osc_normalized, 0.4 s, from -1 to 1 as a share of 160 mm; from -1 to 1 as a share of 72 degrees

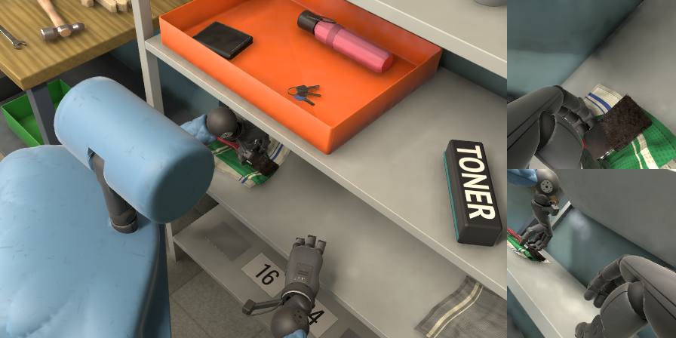R 522 151 65, 28 58 -77, 33 69 64, 31, tips 17 23 123, 26 70 125, 6 70 125, -15 70 121. L 469 524 27, -5 12 -99, -79 -61 -4, 43, tips 17 -16 124, 26 -75 125, 6 -76 125, -15 -69 121. Camera 289 -519 1087, 12 68 -73, 99 -16 2

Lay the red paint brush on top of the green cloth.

[0.000, 0.000, 0.000, 0.000, 0.000, 0.000, 0.36, 0.000, 0.000, 0.000, 0.000, 0.000, 0.000, 0.000, 0.000, 0.000, 0.000, 0.000, 0.000, 0.000, 0.001, -0.013, 0.000, 0.000, 0.000, 0.06, -0.010, 0.132, 0.025, 0.005, -0.070, 0.009, 0.000, -0.063, 0.015, 0.002, -0.013, 0.000]
